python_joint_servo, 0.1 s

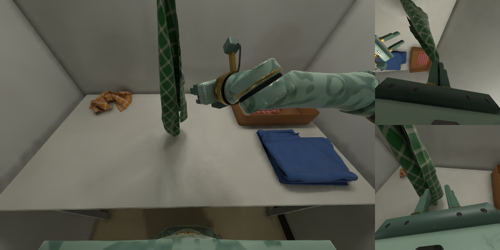R joints 98 37 -82 133 65 -89 101, 497 -39 330, 78 39 -50, 45 -89 0, 35. L joints 150 10 -109 53 158 -99 169, 566 50 599, 48 -25 -84, 88 17 45, 2. Torso joints 319. Base. Head 0 49. Camera 152 0 552, 66 0 -75, 0 -100 0
right.servo_j([1.709, 0.651, -1.433, 2.317, 1.130, -1.561, 1.757])
right.gripper.move(0.035)
left.servo_j([2.613, 0.167, -1.909, 0.917, 2.759, -1.726, 2.957])
left.gripper.move(0.002)
torso.move(0.319)
base.move(0.000, 0.000, 0.000)
head.move(-0.001, 0.850)

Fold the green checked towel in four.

right.servo_j([1.725, 0.515, -1.467, 2.269, 1.150, -1.753, 1.967])
left.servo_j([2.596, 0.143, -1.906, 0.867, 2.759, -1.736, 2.941])
left.gripper.move(0.005)
